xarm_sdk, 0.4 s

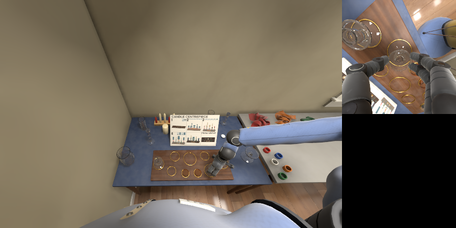R 414 -320 102, 2 3 -100, -80 60 0, 52, tips 0 -37 176, 15 37 178, -15 37 178. Base. Camera 134 -10 984, 68 0 -74, -1 -100 -1
arm.set_servo_cartesian([413.7, -320.3, 101.8, 180.0, 2.0, -126.7])
arm.set_gripper_position(288)
arm.move_thumb(0.0, -37.0, 176.2)
arm.move_index(15.2, 36.5, 177.8)
arm.move_middle(-15.2, 37.5, 178.1)
base.move(0.0, 0.0, 0.0)

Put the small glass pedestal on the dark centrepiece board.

arm.set_servo_cartesian([414.8, -319.1, 100.4, 180.1, 0.9, -126.7])
arm.set_gripper_position(204)
arm.move_thumb(0.0, -11.3, 168.3)
arm.move_index(15.2, 15.9, 172.9)
arm.move_middle(-15.2, 16.7, 173.2)
